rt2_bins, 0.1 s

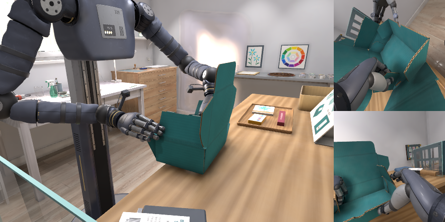R 388 -98 939, 79 39 -48, 61 -61 51, 95, tips 15 -9 123, 20 100 126, 4 102 125, -13 103 122, -28 101 104. L 494 95 895, 32 1 -95, -4 100 0, 0, tips 17 -44 122, 19 -56 126, 3 -51 124, -11 -48 120, -28 -51 110. Base. Camera 755 -584 1195, -54 79 -29, 83 56 -2

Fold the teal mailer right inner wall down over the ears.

0 132 130 129 126 130 124 11 128 129 128 128 128 128 128 128 128 128 128 128 128 128 128 127 128 126 128 128 128 255 128 128 128 128 128 128 128 128 128 128 127 129 128 128 128 128 128 128
